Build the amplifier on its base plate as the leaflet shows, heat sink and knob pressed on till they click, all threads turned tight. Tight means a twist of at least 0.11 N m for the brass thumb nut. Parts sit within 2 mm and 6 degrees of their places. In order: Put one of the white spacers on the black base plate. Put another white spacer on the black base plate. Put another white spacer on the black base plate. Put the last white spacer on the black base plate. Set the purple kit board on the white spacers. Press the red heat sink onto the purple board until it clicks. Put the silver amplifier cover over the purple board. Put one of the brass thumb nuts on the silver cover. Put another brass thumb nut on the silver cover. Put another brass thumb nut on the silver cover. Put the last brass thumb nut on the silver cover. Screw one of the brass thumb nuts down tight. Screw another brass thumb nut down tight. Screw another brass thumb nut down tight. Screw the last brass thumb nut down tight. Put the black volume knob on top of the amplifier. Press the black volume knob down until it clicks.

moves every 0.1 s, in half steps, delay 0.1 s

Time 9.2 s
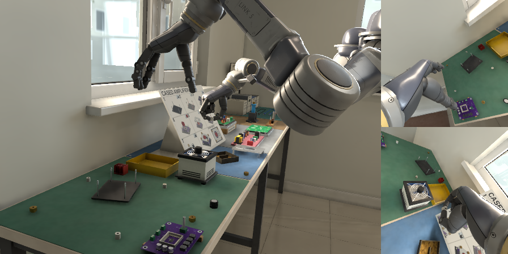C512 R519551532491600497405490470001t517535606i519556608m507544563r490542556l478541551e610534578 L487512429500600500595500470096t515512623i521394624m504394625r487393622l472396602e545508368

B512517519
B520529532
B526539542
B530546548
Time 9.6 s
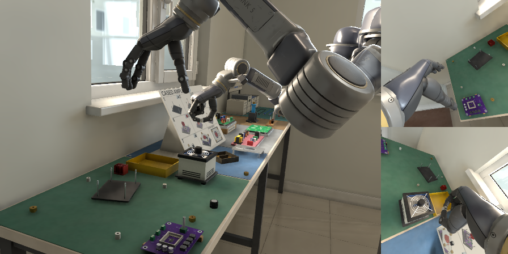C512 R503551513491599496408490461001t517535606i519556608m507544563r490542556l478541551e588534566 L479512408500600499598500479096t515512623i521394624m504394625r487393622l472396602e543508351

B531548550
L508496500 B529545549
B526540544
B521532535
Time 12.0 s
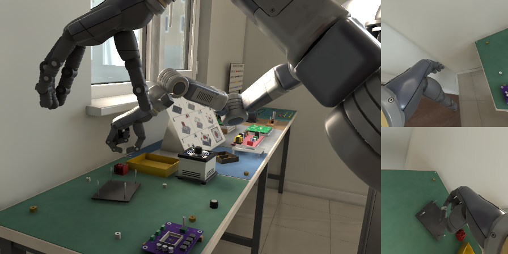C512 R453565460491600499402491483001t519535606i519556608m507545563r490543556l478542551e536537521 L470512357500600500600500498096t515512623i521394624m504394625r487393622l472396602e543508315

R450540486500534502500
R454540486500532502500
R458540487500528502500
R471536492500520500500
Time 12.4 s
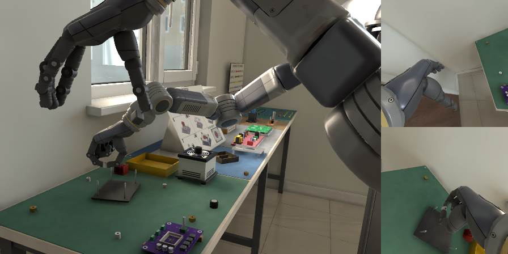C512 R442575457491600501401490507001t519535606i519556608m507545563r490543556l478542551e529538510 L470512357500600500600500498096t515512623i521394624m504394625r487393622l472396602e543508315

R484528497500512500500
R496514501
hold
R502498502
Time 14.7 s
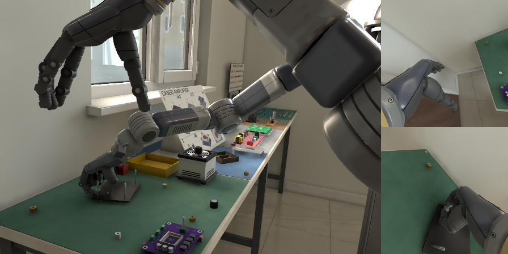C512 R439593458495600503401495512001t518535606i519556608m507545563r490543556l478542551e529541505 L470512357500600500600500498096t515512623i521394624m504394625r487393622l472396602e543508315

hold
R502496500
R502484500
R502472500
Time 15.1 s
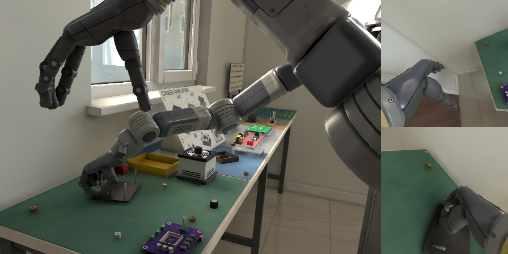C512 R439593457495600503401495512001t518535606i519556608m507545563r490543556l478542551e529540505 L470512357500600500600500498096t515512623i521394624m504394625r487393622l472396602e543508315

R502466500
R502464500
R502464500
R502466500
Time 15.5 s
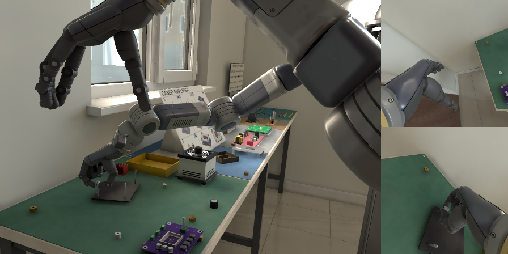C512 R439585457495600503401495512001t518535606i519556608m507545563r490543556l478542551e528538506 L470512357500600500600500498096t515512623i521394624m504394625r487393622l472396602e543508315

R502466500
R502468500
R502482502
R502494502
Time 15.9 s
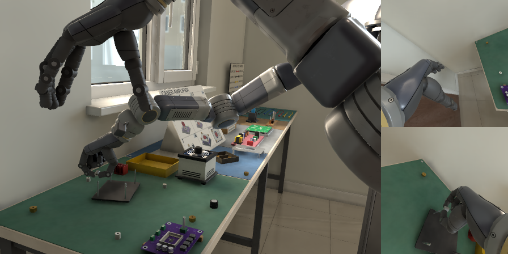C512 R439579457495600503401495512001t518535606i519556608m507545563r490543556l478542551e526537506 L470512357500600500600500498096t515512623i521394624m504394625r487393622l472396602e543508315

hold
hold
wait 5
R504506493e495494497
R507514485
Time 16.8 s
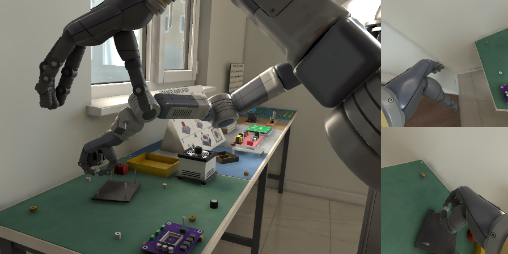C512 R439579457495600503401495512001t518535606i519556608m507545563r490543556l478542551e526536506 L470512357500600500600500498096t515512623i521394624m504394625r487393622l472396602e543508315

R507516485
R506516489
R503512495
R502510498
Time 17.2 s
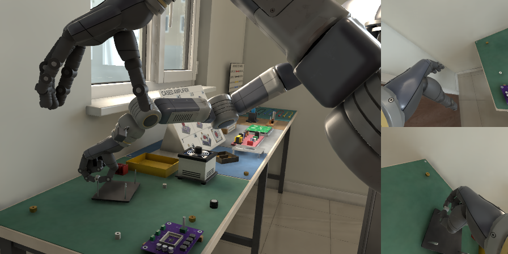C512 R440583454495600503401495513001t518535606i519556608m507545563r490543556l478542551e526537505 L470512357500600500600500498096t515512623i521394624m504394625r487393622l472396602e543508315

R502508500
R502508502
R502510502
R502510502
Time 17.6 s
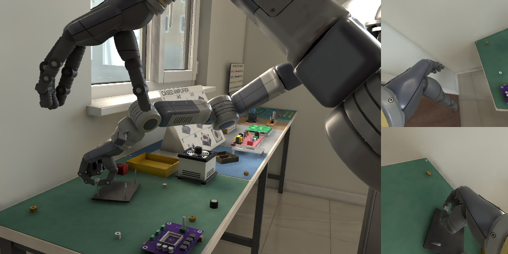C512 R440585454495600503401495512000t518538605i519553606m507545563r490543556l478542551e527538504 L470512357500600500600500498096t515512623i521394624m504394625r487393622l472396602e543508315

R502508500i500496499
R502506500t500503499i500497499
Rt499501502i500499502m500498511r500497511l501497509
R502500502t499502502
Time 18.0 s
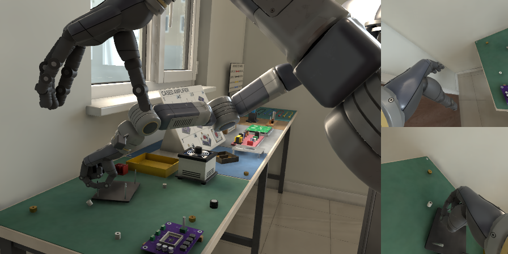C512 R440587454495600503401495512000t518540605i519551606m507545563r490542556l478542551e527539504 L470512357500600500600500498096t515512623i521394624m504394625r487393622l472396602e543508315

Rt500503501r500499508
Rt500501499i500498499
Rt500502498i500497498m500501500r500501498l500500499
R502500500m500500498r500500497l501500497
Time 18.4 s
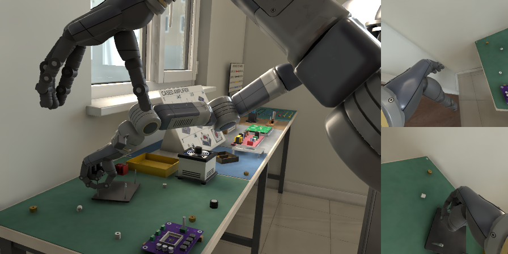C512 R440586454495600503401495512000t517540606i519552608m507543573r490540566l479539559e527539504 L470512357500600500600500498096t515512623i521394624m504394625r487393622l472396602e543508315

Rm500500497r500500497
Rr500500497l501501498
Rm500500498r500501498l500501498
R502488500t500501499i500499499l500500499
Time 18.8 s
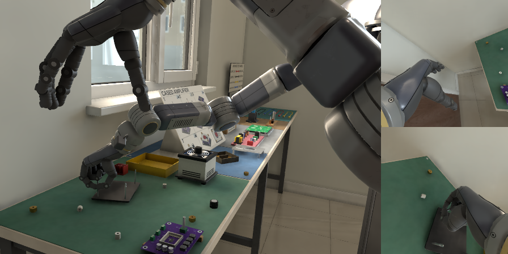C512 R440587454495600503401495512000t517540606i519551608m507543570r490541562l479540556e527539504 L470512357500600500600500498096t515512623i521394624m504394625r487393622l472396602e543508315

R502470500t500496500i499505500m499500502r500500502l500500501
R499458496496496501500t500490501i498512500r500499503
R495460485487488503500t500489501i498513501r500499503l500500502
R491478474481482504500i499509500m500500502r500500502l500500502
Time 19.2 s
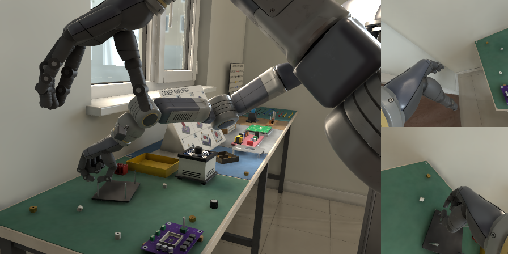C512 R439579451494600498401494508006t517531607i518562608m506543571r490540564l479540557e526537505 L470512357500600500600500498096t515512623i521394624m504394625r487393622l472396602e543508315

R488500469477478503500m500500502r500500502
R486514467475478503500m500500502l500500501
R486516467475478503500
R486520467475478501500m500500501l500499501
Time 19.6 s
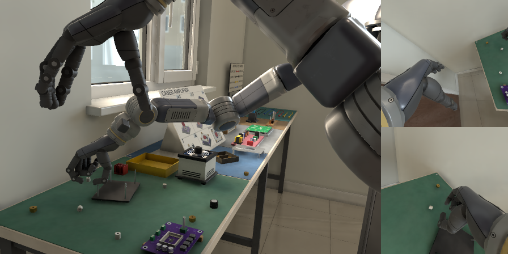C512 R436581443494598479401493492011t517528607i518566608m506543574r490540566l478540559e528539505 L470512357500600500600500498096t515512623i521394624m504394625r487393622l472396602e543508315

R488528469477480501500
R493534476484484501500
R496534489490492500500
R498524498496498501500e497500493
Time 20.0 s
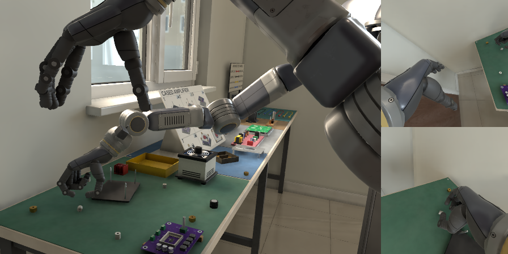C512 R434588437498594467402491482012t517528607i518566608m506543574r490540566l478539560e528541501 L470512357500600500600500498096t515512623i521394624m504394625r487393622l472396602e543508315

R502510500
hold
hold
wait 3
R504496501
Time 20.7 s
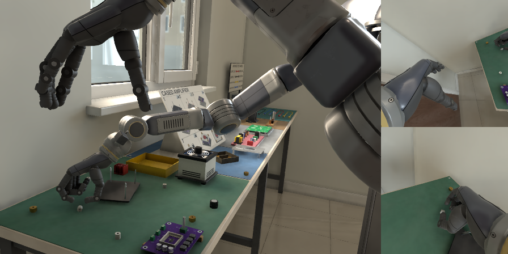C512 R434590437497594466402491482012t517528607i518566608m506543574r490540566l478539560e528541501 L470512357500600500600500498096t515512623i521394624m504394625r487393622l472396602e543508315

hold
hold
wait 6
R502508502500498500500
R500520502
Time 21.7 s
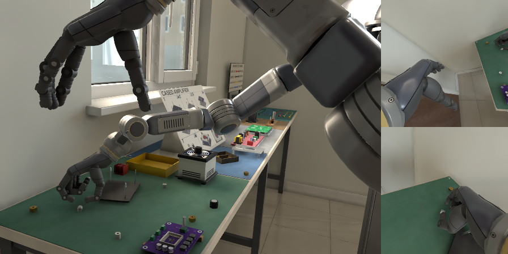C512 R434590437497594466402491482012t517528607i518566608m506543574r490540566l478539560e528541501 L470512357500600500600500498096t515512623i521394624m504394625r487393622l472396602e543508315

R500524502
R502522502
R504514501
hold
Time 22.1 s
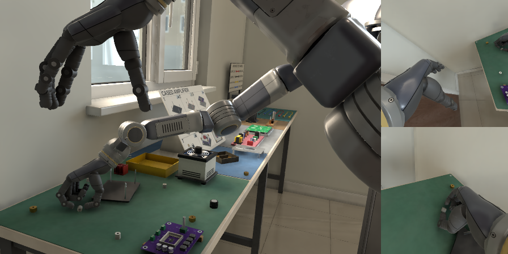C512 R434594437498594466402491481012t517528607i518566608m506543574r490540566l478539560e528542500 L470512357500600500600500498096t515512623i521394624m504394625r487393622l472396602e543508315

hold
Rt500499500
Rt500504500i500496500
Ri500495500
hold
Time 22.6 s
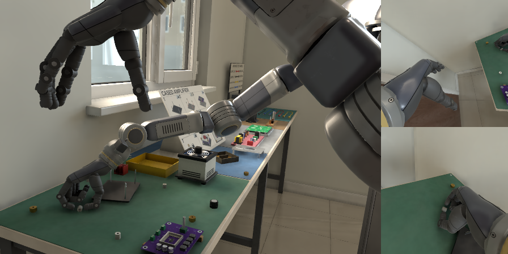C512 R434595437498594466402491481009t517530606i518564608m506543574r490540566l478539560e528542500 L470512357500600500600500498096t515512623i521394624m504394625r487393622l472396602e543508315

Rt500502500i501495500
Rt500502500i501495500
Ri501495500
Rt500503501i500495500
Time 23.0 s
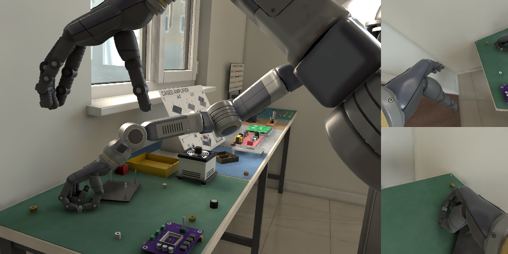C512 R434595437498594466402491481002t518533606i519558608m506543574r490540566l478539560e528542500 L470512357500600500600500498096t515512623i521394624m504394625r487393622l472396602e543508315

Rt500499501i500499500
Rt500501499i500498498m500500499r500500499l501500499
Rt500503498i501496497m500500497r500500497l501500497
Rt500504498
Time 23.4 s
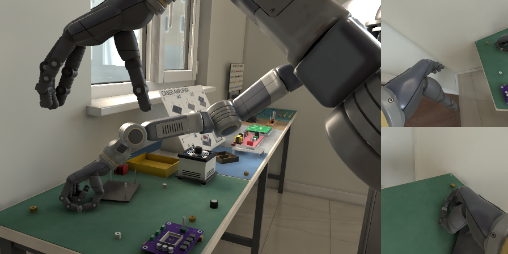C512 R434595437498594466402491481001t518534605i519556607m506543573r490540565l479539558e528542500 L470512357500600500600500498096t515512623i521394624m504394625r487393622l472396602e543508315

Rt500505498i501495498m500500497r500500497l501500497
Rt500504499m500500497r500500497l501501497
Rt500502500i500497499m500500497r500500497
Rt500501500m500500497l500501498
R502498502t500502499r500501498
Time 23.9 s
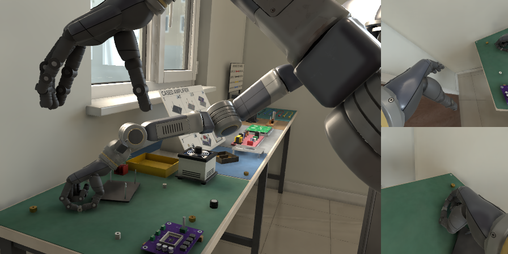C512 R434595437498594466402491481000t518535606i519556608m506543568r490540561l479540554e528542500 L470512357500600500600500498096t515512623i521394624m504394625r487393622l472396602e543508315

R502492502504498501500t500503499i501496499m500501498
R502484500509498504500t500502499i501497499m500501498l500501499
R502482498517496506500i500498499m500501500r499501499l500501500
R502486498525496505500m500500501r499501500
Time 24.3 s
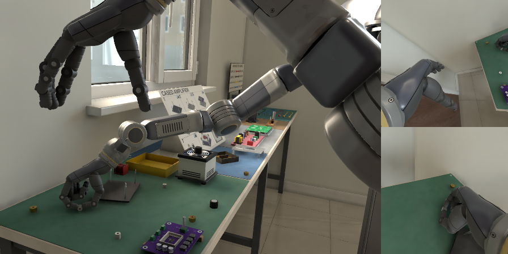C512 R434593437497596471403490479001t518534606i519556608m506544566r490541559l479541553e527540500 L470512357500600500600500498096t515512623i521394624m504394625r487393622l472396602e543508315

R502490498533494509500l500500501
R502492500535494509500t500501499
R502494500535494509500
R502496498537494510500e481478482
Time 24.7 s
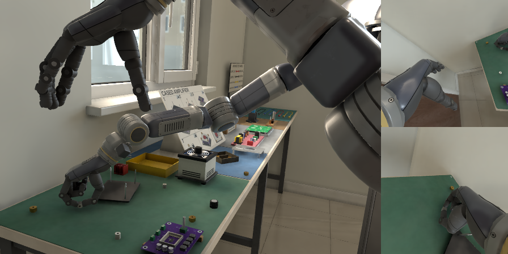C512 R433592438491600496404490473001t518535606i518557608m506544567r490541559l478541554e524537497 L470512357500600500600500498096t515512623i521394624m504394625r487393622l472396602e543508315

R502496500536494512500
R502496500534494511500
R504500499534494511500
R502500498534494511500
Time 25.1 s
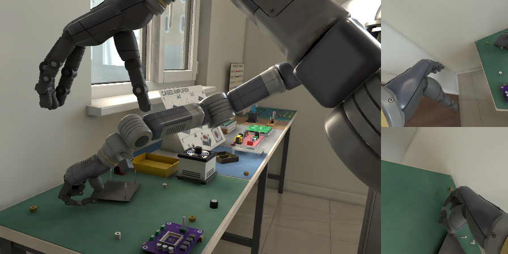C512 R433591439482596522407491466001t518535606i518557608m506544567r490541560l478541554e521534493 L470512357500600500600500498096t515512623i521394624m504394625r487393622l472396602e543508315

R502500498534494511500
R502500500536494514500
R504502501536494514500
R504504501534494513500
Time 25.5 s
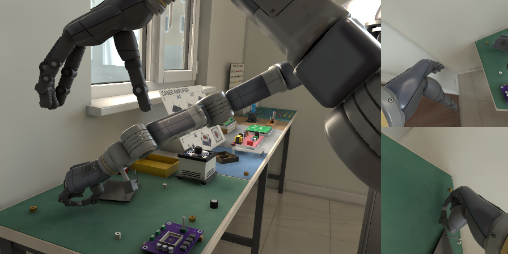C512 R433591439471584546409492459001t518535606i518557608m506544567r490541560l478541554e520533487 L470512357500600500600500498096t515512623i521394624m504394625r487393622l472396602e543508315

R504506501532494513500
R504506499530494512500
R502502500522496511500e497494475
R502500502513498507500
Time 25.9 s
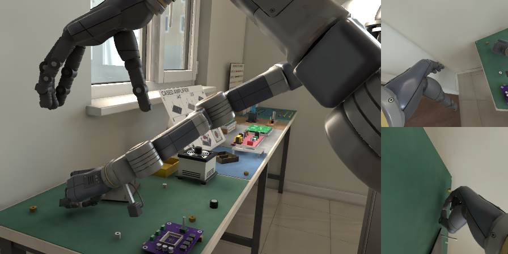C512 R433592439462569561412493453001t518535606i518557608m506544567r490541560l478541554e520533482 L470512357500600500600500498096t515512623i521394624m504394625r487393622l472396602e543508315

R502498502505498503500
hold
hold
R502500500500500500500
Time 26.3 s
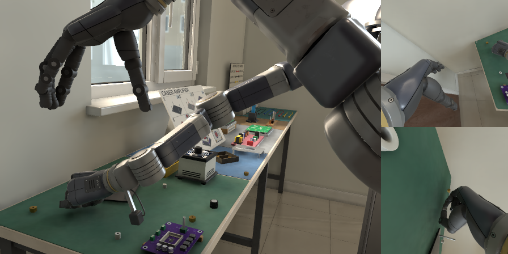C512 R433592440459564565413493452001t518535606i518557608m506544567r490541560l478541554e519532480 L470512357500600500600500498096t515512623i521394624m504394625r487393622l472396602e543508315

hold
hold
R504502503
R504504503
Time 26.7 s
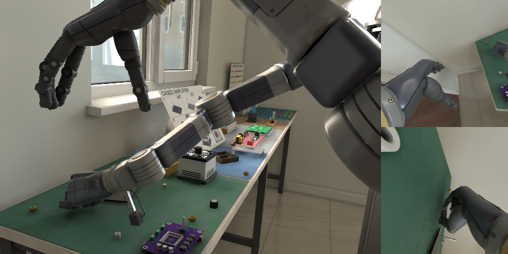C512 R433592440459564565413493452001t518535606i518557608m506544567r490541560l478541554e519532480 L470512357500600500600500498096t515512623i521394624m504394625r487393622l472396602e543508315

R502504502
R502504500
hold
hold
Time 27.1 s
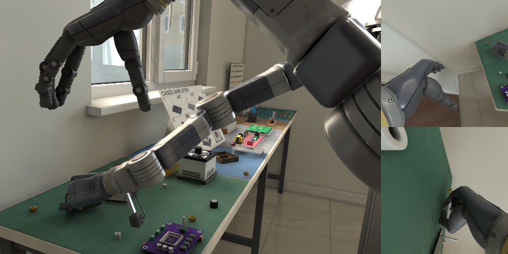C512 R433593440459564565413493452001t518535606i518557608m506544567r490541560l478541554e519533479 L470512357500600500600500498096t515512623i521394624m504394625r487393622l472396602e543508315

hold
hold
Rt500501500m500500501r500500501
Rt500501500i500499500r500500501
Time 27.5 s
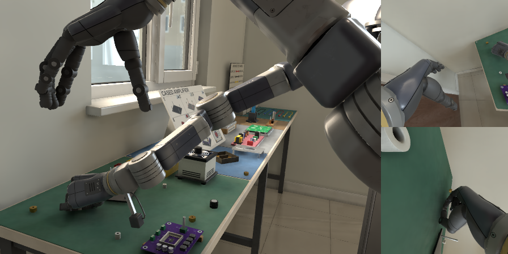C512 R433593440459564565413493452001t518535606i518557608m506544567r490541560l478541554e519533479 L470512357500600500600500498096t515512623i521394624m504394625r487393622l472396602e543508315

Rt500499500i500501500m500500499r500500499
Rt500498500i500502500m500500499r500500499
Rt500496500i500503500
Rt500495500i499504500
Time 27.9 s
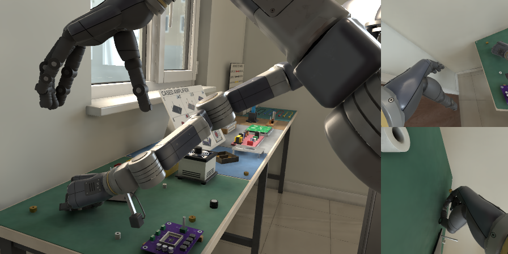C512 R433593440459564565413493452003t518533606i518558608m506544566r490541560l478541554e519533479 L470512357500600500600500498096t515512623i521394624m504394625r487393622l472396602e543508315

Rt500494501i499507500m500500504r500500502l500499502
Rt500496500i499506499m500500506r500498503l500499504
Rm500500506r500498503
Rt500499500r500499503l501499503
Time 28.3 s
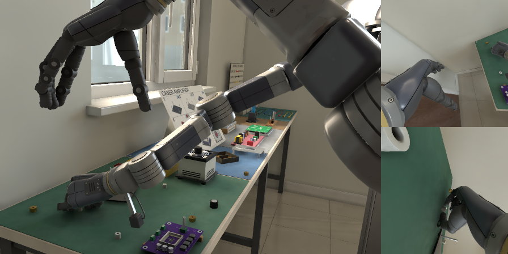C512 R433593440459564565413493452012t517527606i517565608m506544570r490540561l478540556e519533479 L470512357500600500600500498096t515512623i521394624m504394625r487393622l472396602e543508315

Rm500500502l501500501
Rl501500501
Rt500500501r500501501
Rr500501501
Rr500501501
Rr500500501
R502498502495502497500
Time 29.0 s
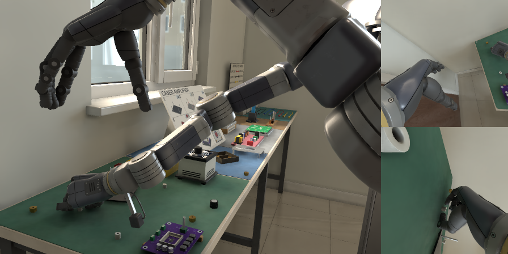C512 R433593439459564565413493452013t517527607i517566608m506544574r490540565l479539559e519533479 L470512357500600500600500498096t515512623i521394624m504394625r487393622l472396602e543508315

R501496504487506493500
R499494504479508492500t500499500
R499494506473510490500t500501500
R501494506469512490500
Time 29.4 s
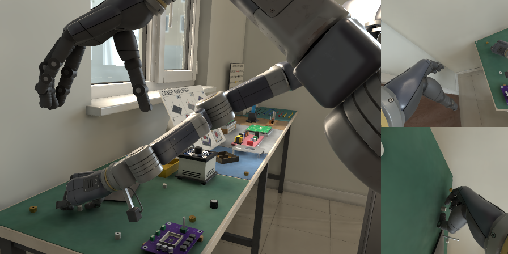C512 R433593440466573559410493457014t517526607i517566608m506544574r490540566l479539559e519532482 L470512357500600500600500498096t515512623i521394624m504394625r487393622l472396602e543508315

R501494504468512489500
R501496504468512489500
R501498504467514491500
R503498505467512491500
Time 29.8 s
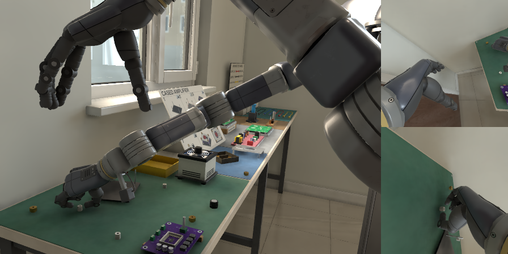C512 R433593440478588542406492468013t517527607i517566608m506544574r490540566l479539559e520533487 L470512357500600500600500498096t515512623i521394624m504394625r487393622l472396602e543508315

R503498505467512493500
R502500502467512493500e505504517
R502500502467512493500
R501498504468512495500
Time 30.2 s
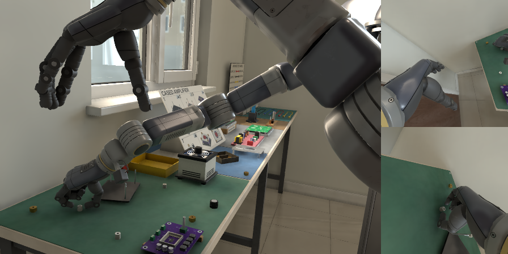C512 R433593439487597519403491479013t517528607i517566608m506544574r490540566l479539559e521535491 L470512357500600500600500498096t515512623i521394624m504394625r487393622l472396602e543508315

R503500505472510496500
R502498502478508498500
R502498500484506499500
hold
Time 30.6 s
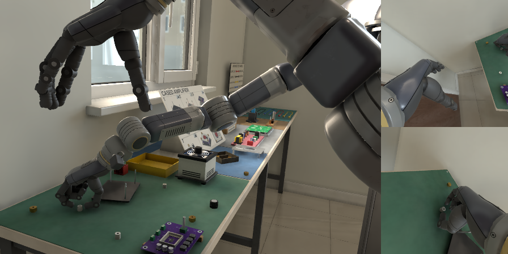C512 R433593439490599502401491487013t517528607i517566608m506544574r490540566l479539559e523537494 L470512357500600500600500498096t515512623i521394624m504394625r487393622l472396602e543508315

hold
hold
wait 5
R504504501
R504508501
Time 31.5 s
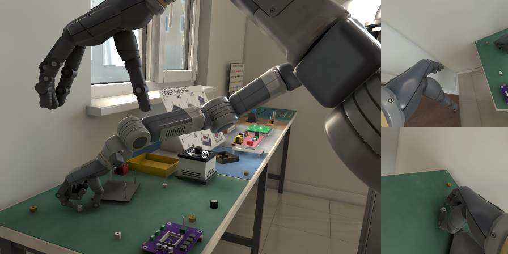C512 R433594439491600499401491489013t517528607i517566608m506544574r490540566l479539559e524538494 L470512357500600500600500498096t515512623i521394624m504394625r487393622l472396602e543508315

R504506501
hold
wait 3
Rt501504500i501495500
hold
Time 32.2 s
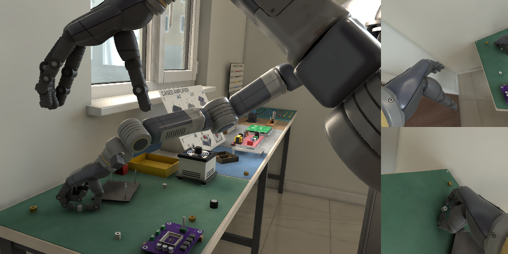C512 R434595439491600499401491489012t517528606i517566608m506544574r490540566l479539559e524538494 L470512357500600500600500498096t515512623i521394624m504394625r487393622l472396602e543508315

Rt500504500i500495500
Ri500495500
Rt500502500i501495500
Rt500502500i501495500
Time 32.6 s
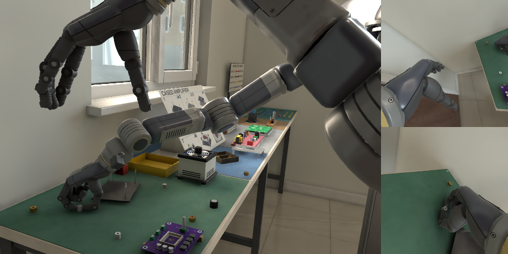C512 R434595439491600499401491489005t517532606i518560608m506544574r490540566l479539559e524538494 L470512357500600500600500498096t515512623i521394624m504394625r487393622l472396602e543508315

Rt500503500i500495500
Rt500500499i500499499
Rt501502498i501497497m500500498r500501498l500500499
Rt501505497i501495496m500500497r500500497l500500497
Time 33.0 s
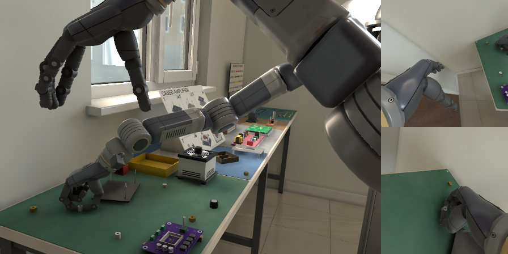C512 R434595439491600499401491489002t517533607i518557609m506544574r490540566l479539559e524538494 L470512357500600500600500498096t515512623i521394624m504394625r487393622l472396602e543508315

Rm500500497r500500497
Rt500505498i501494498m500500497r500500497l501500498
Rt500505498m500500497r500500497l501501498
Rm500500497r500500497l501501498
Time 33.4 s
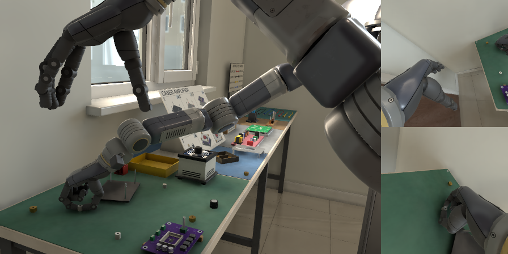C512 R434595439491600499401491489001t518534606i519556608m507544570r490540562l479540556e524538494 L470512357500600500600500498096t515512623i521394624m504394625r487393622l472396602e543508315

Rm500500497r500500497l500500498
R502488502m500500497r500501497l500500498
R503468505
R508448520500492500500m500500497r500501498l500501498
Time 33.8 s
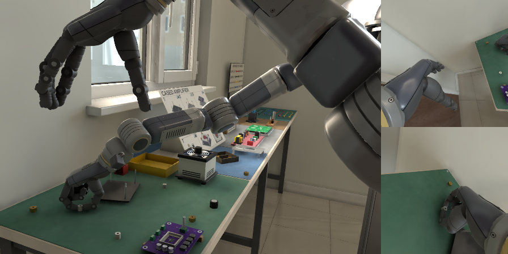C512 R434593439491600499401491489001t518534606i519556608m507544566r490541558l479540553e524538495 L470512357500600500600500498096t515512623i521394624m504394625r487393622l472396602e543508315

R518434542498480500500e510488561
R524432560498472500500e517486577
R527436567500468500500m500501499r499501499l500501499
R523456556500472500500
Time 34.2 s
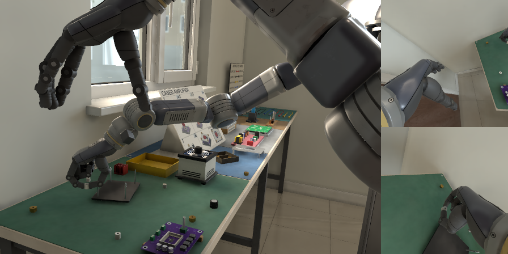C512 R436581447491600497403490476001t518534606i519556608m507544563r490541557l478541552e526536507 L470512357500600500600500498096t515512623i521394624m504394625r487393622l472396602e543508315

R515486536500482500500
R509504518500490500500
R505504507
hold
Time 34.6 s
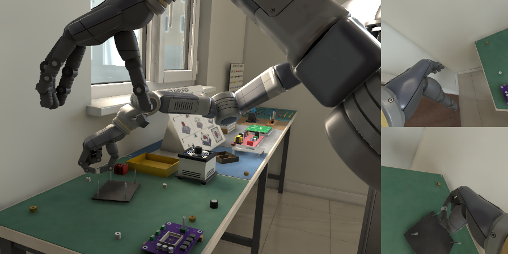C512 R440576455491599496408490462001t518534606i519556608m507545563r490542556l478542551e530536515 L470512357500600500600500498096t515512623i521394624m504394625r487393622l472396602e543508315

hold
hold
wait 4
R502506502504500499500
R502516502507500497500
